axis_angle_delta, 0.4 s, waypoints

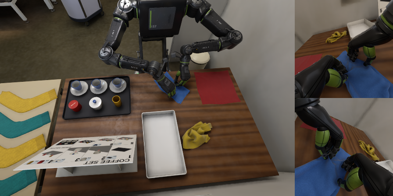R 490 16 20, -5 5 -100, 61 79 1, 33, tips 15 23 124, 21 71 125, 4 71 125, -13 72 122, -28 74 109. L 440 79 26, 10 -36 -93, -96 -28 0, 0, tips 16 -42 123, 21 -57 125, 4 -55 124, -13 -51 122, -28 -53 109. Base. Camera 919 -169 802, -44 5 -90, 9 100 1

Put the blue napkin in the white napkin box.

right position: 0.0 0.0 -0.8; gripper: 3.3; thumb: 0.0 0.1 0.0; index: 0.0 0.0 0.0; middle: 0.0 0.0 0.0; ring: 0.0 -0.1 0.0; little: 0.0 -0.1 0.0
left position: 0.0 0.0 0.0; thumb: 0.1 -1.4 -0.6; index: 0.0 1.0 -0.4; middle: 0.0 0.4 -0.2; ring: 0.0 0.0 0.0; little: 0.0 0.0 0.0
base: 0.0 0.0 0.0
